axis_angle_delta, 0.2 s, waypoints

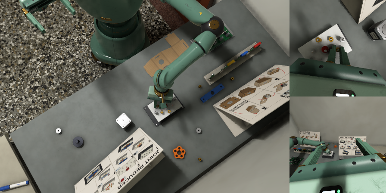R 440 -32 520, 60 78 -14, 79 -57 22, 110. L 577 351 73, 37 -1 -93, -1 -100 1, 13. Base. Camera 806 327 1241, -22 -4 -98, -18 98 0

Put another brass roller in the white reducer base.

right position: 0.0 0.0 0.0
left position: 0.0 0.0 -0.1; gripper: 2.8
base: 0.0 0.0 0.0
